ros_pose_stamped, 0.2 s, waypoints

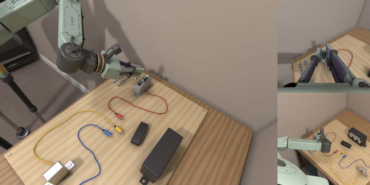R 790 -46 135, 85 31 -42, 28 -95 -12, 13. Base. Camera 733 -494 530, 11 64 -76, 99 -6 9
pose: {position: {x: 0.7902, y: -0.0460, z: 0.1348}, orientation: {x: -0.839, y: -0.088, z: -0.522, w: 0.127}}
gripper: {position: 0.0130}
base: {forward: 0.0000, left: 0.0000, turn_left: 0.000}

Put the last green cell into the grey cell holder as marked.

pose: {position: {x: 0.7938, y: -0.0503, z: 0.1228}, orientation: {x: -0.792, y: -0.127, z: -0.589, w: 0.098}}
gripper: {position: 0.0076}
base: {forward: 0.0001, left: 0.0001, turn_left: 0.000}
